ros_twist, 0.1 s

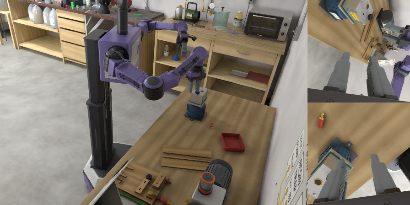R 501 -139 249, 1 0 -100, -82 -58 -1, 40. L 415 200 331, 19 -80 -57, 15 -55 82, 30. Base. Camera 451 -1417 934, -11 84 -53, 98 17 6

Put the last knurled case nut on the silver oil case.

right_twist: {linear: {x: -0.074, y: -0.217, z: 0.007}, angular: {x: -0.03, y: -0.02, z: 0.93}}
right_gripper: {position: 0.040}
left_twist: {linear: {x: 0.000, y: 0.000, z: 0.000}, angular: {x: 0.00, y: 0.00, z: 0.00}}
left_gripper: {position: 0.030}
cmd_vel: {linear: {x: 0.000, y: 0.000}, angular: {z: 0.00}}
